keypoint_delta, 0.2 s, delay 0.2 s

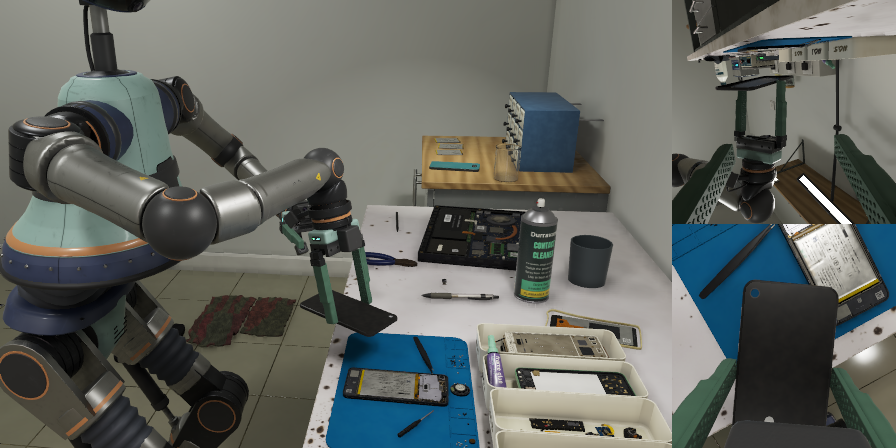R 16 482 918, 18 97 -14, -67 1 -74, 76. L -34 461 1162, 37 1 -93, 93 1 37, 80. Camera 563, 0 35 94, 100 1 0

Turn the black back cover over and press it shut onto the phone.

R487517443483500521536500505 L500501500500499501500499500
